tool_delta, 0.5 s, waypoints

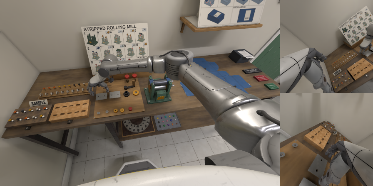R -260 556 447, 0 100 0, -98 0 -18, 76, tips 11 4 134, 25 97 135, 7 97 135, -11 44 71. L -567 157 219, 0 100 0, 16 0 -99, 104, tips 9 10 133, 25 -112 135, 6 -113 135, -11 -113 131. Base. Head -9 51. Camera 602, 0 78 62, 100 0 0

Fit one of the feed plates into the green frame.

R499501525500500500501t500501500i500500500m500500500r500500500 L499500500500500500500 B500500500
